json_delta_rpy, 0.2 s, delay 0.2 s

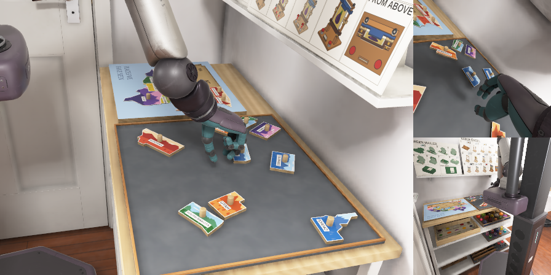R 510 -230 55, 5 0 -100, 99 12 5, 20, tips 15 29 124, 24 64 125, 6 65 125, -10 40 66, -22 39 60. Base. Camera 165 -879 511, 37 79 -49, 92 -39 6

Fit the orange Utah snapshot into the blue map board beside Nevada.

{"arm": {"position": {"x": -7.2, "y": -27.2, "z": -0.3}, "rotation": {"roll": 0.0, "pitch": 0.1, "yaw": -0.4}}}
